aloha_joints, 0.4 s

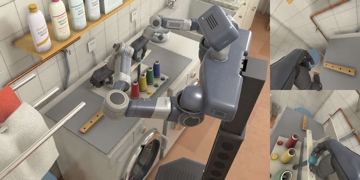R joints 70 87 -83 94 106 -65 -33, 487 -260 223, 0 0 -100, 59 80 0, 20, tips 15 30 124, 24 65 125, 6 65 124, -10 41 57, -21 41 52. L joints 24 103 -83 91 66 -102 94, 537 109 300, 0 0 -100, -85 -53 0, 18, tips 17 -24 107, 17 -70 108, 6 -43 74, -10 -40 66, -21 -39 60. Torso joints 642. Base. Camera 7 955 1229, 28 -66 -70, -92 -39 0
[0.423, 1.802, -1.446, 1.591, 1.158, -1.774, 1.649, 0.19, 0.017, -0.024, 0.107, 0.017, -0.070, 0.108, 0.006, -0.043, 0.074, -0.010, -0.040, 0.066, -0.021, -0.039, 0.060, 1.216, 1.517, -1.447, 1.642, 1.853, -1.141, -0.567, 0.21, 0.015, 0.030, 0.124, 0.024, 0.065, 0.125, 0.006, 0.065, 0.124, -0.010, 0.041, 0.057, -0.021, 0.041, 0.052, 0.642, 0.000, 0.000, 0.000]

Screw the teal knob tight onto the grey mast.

[0.422, 1.811, -1.437, 1.582, 1.165, -1.780, 1.640, 0.19, 0.017, -0.024, 0.107, 0.017, -0.071, 0.108, 0.006, -0.043, 0.073, -0.010, -0.040, 0.065, -0.021, -0.039, 0.060, 1.260, 1.730, -1.585, 1.900, 1.458, -0.906, 0.439, 0.05, 0.017, 0.049, 0.117, 0.022, 0.054, 0.122, 0.006, 0.056, 0.121, -0.010, 0.043, 0.056, -0.022, 0.042, 0.051, 0.636, 0.000, 0.000, 0.000]
